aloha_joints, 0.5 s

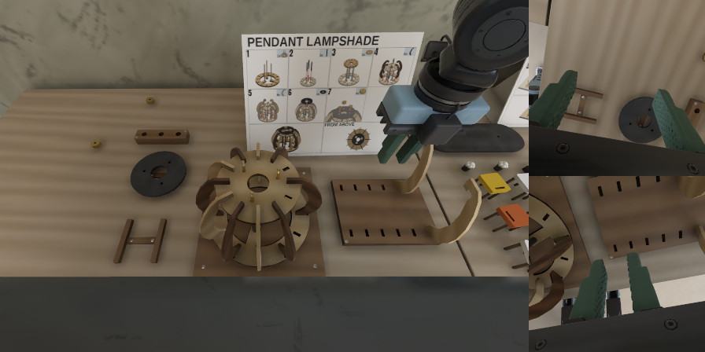R joints 145 50 -114 121 106 -79 66, 421 -219 222, 0 1 -100, 1 -100 -1, 22. L joints 142 76 -99 119 -85 110 -46, 395 426 279, -2 21 -98, 100 5 -1, 76. Torso joints 419. Base. Head 0 57. Camera 178 0 532, 54 0 -84, 0 -100 0
[2.477, 1.325, -1.735, 2.069, -1.482, 1.921, -0.808, 0.69, 2.526, 0.866, -1.992, 2.113, 1.850, -1.383, 1.145, 0.20, 0.419, 0.000, 0.000, 0.000, -0.001, 0.995]

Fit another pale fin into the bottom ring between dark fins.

[2.480, 1.324, -1.733, 2.069, -1.480, 1.925, -0.808, 0.69, 2.504, 1.038, -2.050, 1.886, 1.784, -1.446, 0.761, 0.20, 0.417, 0.000, 0.000, 0.000, -0.001, 0.995]
